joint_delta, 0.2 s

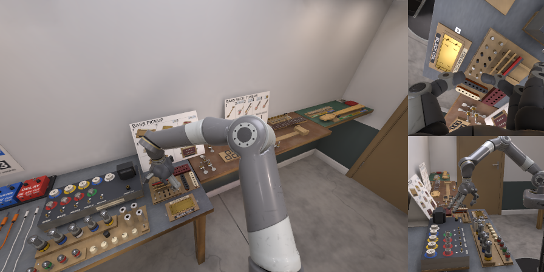R joints 4 45 56 94 -68 82 -7, 539 303 81, 0 -10 -100, 66 75 -7, 31, tips 0 -34 159, 30 121 160, 0 20 160, -30 124 157. Torso joints 745. Base. Camera 27 152 745, 81 -4 -58, -5 -100 0

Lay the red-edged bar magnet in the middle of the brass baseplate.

R501525518475473517271492t500505499i500503497m500496500r500500500 B500500500
